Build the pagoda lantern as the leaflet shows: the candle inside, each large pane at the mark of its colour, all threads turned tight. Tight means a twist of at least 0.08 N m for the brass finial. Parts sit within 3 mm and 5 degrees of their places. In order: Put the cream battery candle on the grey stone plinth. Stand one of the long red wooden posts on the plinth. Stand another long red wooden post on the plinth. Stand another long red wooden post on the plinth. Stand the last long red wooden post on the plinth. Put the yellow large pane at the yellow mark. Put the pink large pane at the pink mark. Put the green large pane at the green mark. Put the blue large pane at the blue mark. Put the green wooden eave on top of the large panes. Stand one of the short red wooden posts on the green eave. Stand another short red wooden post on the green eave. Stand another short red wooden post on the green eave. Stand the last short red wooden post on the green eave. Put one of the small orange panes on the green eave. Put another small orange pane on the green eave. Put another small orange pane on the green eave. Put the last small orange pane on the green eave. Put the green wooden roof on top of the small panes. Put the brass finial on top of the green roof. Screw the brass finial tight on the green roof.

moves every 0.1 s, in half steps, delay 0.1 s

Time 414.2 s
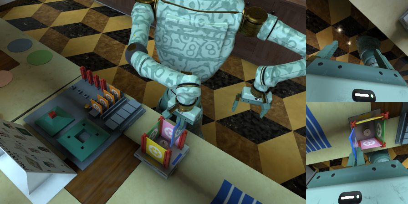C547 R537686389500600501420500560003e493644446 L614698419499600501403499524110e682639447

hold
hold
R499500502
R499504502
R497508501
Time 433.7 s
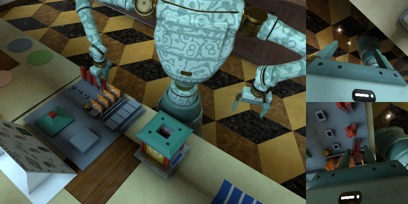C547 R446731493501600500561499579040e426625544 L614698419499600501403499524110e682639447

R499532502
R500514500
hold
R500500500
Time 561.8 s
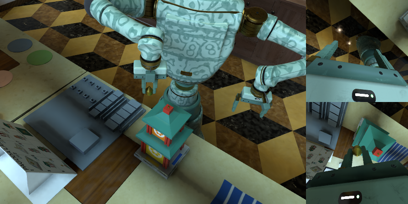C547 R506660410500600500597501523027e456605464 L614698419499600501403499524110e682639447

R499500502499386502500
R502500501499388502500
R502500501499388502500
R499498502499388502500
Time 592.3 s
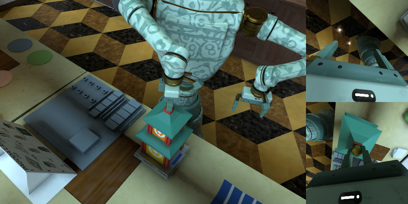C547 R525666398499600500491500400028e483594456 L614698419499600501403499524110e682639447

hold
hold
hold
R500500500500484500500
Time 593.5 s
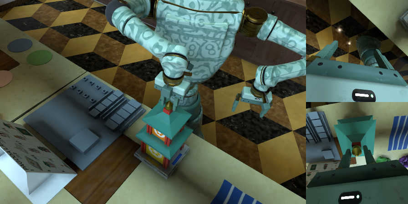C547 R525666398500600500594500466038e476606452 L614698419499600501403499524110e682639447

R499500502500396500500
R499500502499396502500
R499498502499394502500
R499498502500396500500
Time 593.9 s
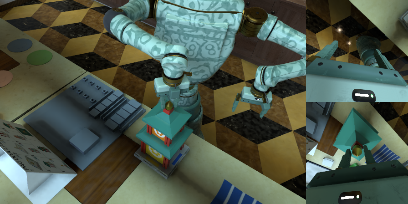C547 R525666398500600500595500532038e474612451 L614698419499600501403499524110e682639447

R500500500500396500500
R500502500499396502500
R502500501499396502500
R501500503500396500500
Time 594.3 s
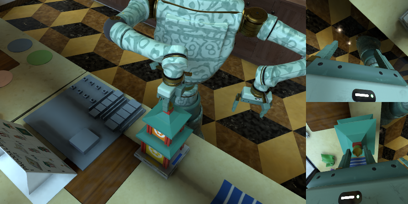C547 R525666398500600500536500593038e474621450 L614698419499600501403499524110e682639447

R499500502500396500500
R499500502499396502500
R500500500499396502500
R500500500500396500500
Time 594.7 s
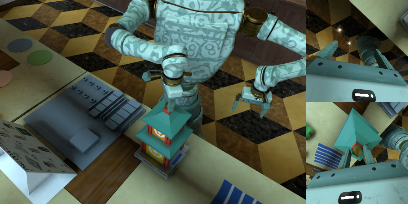C547 R525666398500600500470500595038e475626449 L614698419499600501403499524110e682639447

R499500502500398500500
R499500502499400502500
R501500503499414502500
R502500501500430500500e503510499
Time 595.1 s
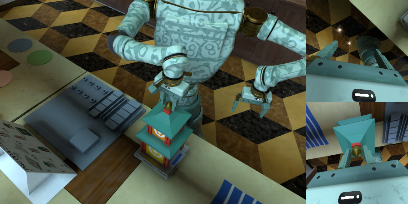C547 R525666398499600500410499544038e477633448 L614698419499600501403499524110e682639447

R500498500500450500500
R499498502500468500486
Re500498500
R500500500500496500500
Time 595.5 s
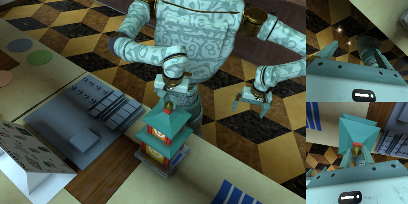C547 R525666398499600500402499519027e477633448 L614698419499600501403499524110e682639447

hold
R499500502500506500500
R499500502500522500495
R499500502500544500500
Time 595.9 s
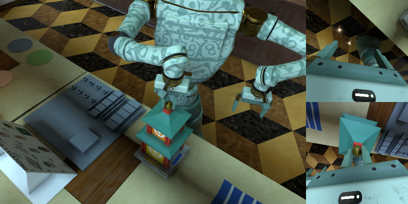C547 R525666398499600500403499525027e477632448 L614698419499600501403499524110e682639447

R499500502500574500500
R500500500500598500500
R500500500500608500500
R499500502500608500500
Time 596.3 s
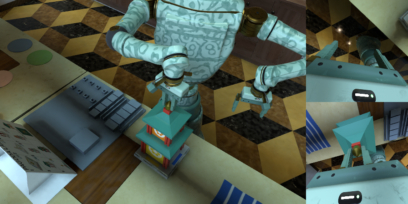C547 R525666398499600500431499572027e475628449 L614698419499600500403499524110e682639447

R500500500500608500500
R500500500500608500500
R500500500500608500500
R500500500500608500500
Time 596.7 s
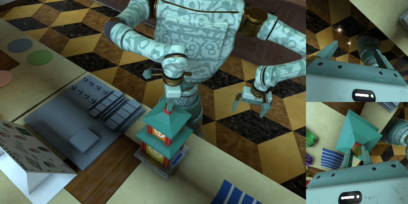C547 R525666398499600500504500600027e474620450 L614698419499600500403499524110e682639447

R502500501500608500500
R502500501500608500500
R500500500501608498500
R501500498499608497500
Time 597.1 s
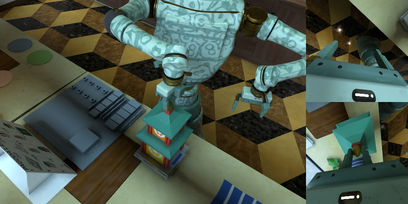C547 R525666398499600500580500559027e475611451 L614698419499600500403499524110e682639447

R503498499500608500500
R502498501500608500500
R500498500500608500500
R500498500501608498500
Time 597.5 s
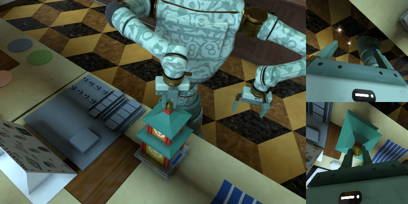C547 R525666398499600500600501494027e477605453 L614698419499600501403499524110e682639447

R500498500500608500500
R500498500500604500500e508482506
R502498501500594500500e504494501
R500498500500578500500e496502502
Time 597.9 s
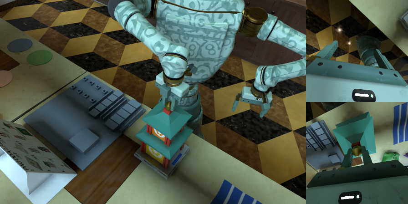C547 R525666398499600500568501426027e479600454 L614698419499600501403499524110e682639447

R500500500498558499500
R499500502498538499500
R502500501500518500500
hold
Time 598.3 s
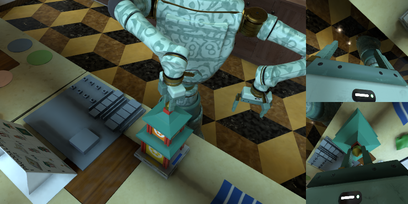C547 R525666398499600500536500407028e479599454 L614698419499600501403499524110e682639447

hold
R499500502
R499500502500502500518
hold
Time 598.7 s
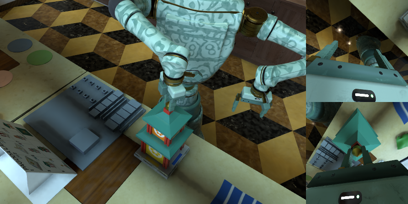C547 R525666398499600500536500407028e480599454 L614698419499600501403499524110e682639447

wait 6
R500500500
hold
hold
R499500502
hold
hold
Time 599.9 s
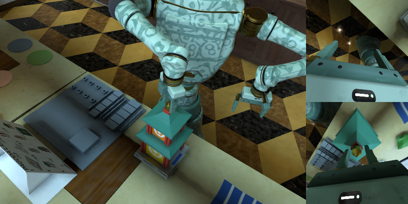C547 R525666398499600500535500406046e480599454 L614698419499600501403499524110e682639447

R500486500
R502470501
R499450504
R493436507
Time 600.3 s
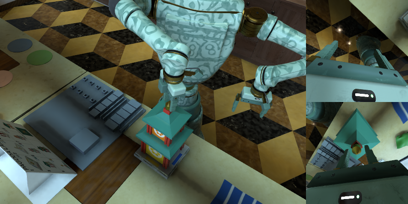C547 R525662398499600500535500406046e480598455 L614698419499600501403499524110e682639447

R472444522
R446464543
R428482555
R422492560
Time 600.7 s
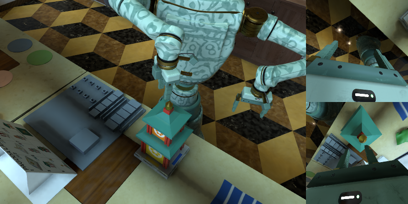C547 R517652404499600500535500406046e474592460 L614698419499600501403499524110e682639447

R425500560
R426502561
R425506560
R425506560
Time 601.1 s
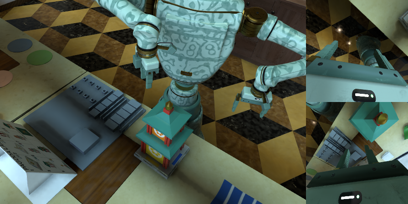C547 R499652418499600500535500406046e454590475 L614698419499600501403499524110e682639447

R432508553
R442506545
R460506533
R474504521
